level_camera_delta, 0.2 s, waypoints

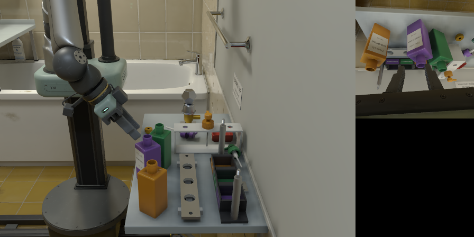R -107 404 764, 60 80 9, -16 0 99, 39. Camera 572, 0 44 90, 100 0 0

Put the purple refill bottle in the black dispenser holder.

R502502512500507501500
